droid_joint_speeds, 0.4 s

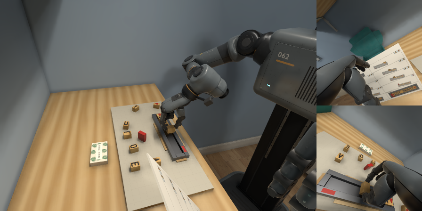R joints 16 58 -40 141 17 -102 88, 456 -210 72, 0 0 -100, 88 -48 0, 14, tips 16 25 123, 25 66 125, 6 45 63, -13 42 57. L joints 60 71 -27 122 71 -97 55, 559 212 340, 0 0 -100, -100 0 0, 96, tips 17 13 122, 29 -106 123, 6 -107 125, -18 -107 121. Torso joints 595. Base. Camera 794 233 509, -45 -72 -53, -86 51 4

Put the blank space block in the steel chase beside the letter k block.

[0.00, -0.01, -0.04, -0.03, -0.04, 0.02, 0.01, 1.00, 0.000, 0.000, 0.000, 0.000, 0.000, 0.000, 0.000, 0.000, 0.000, 0.000, 0.000, 0.000, -0.01, 0.00, 0.00, -0.01, 0.00, 0.01, -0.01, 0.00, 0.000, 0.000, 0.000, 0.000, 0.000, 0.000, 0.000, 0.000, 0.000, 0.000, 0.000, 0.000, 0.000, 0.000, 0.000, 0.000]
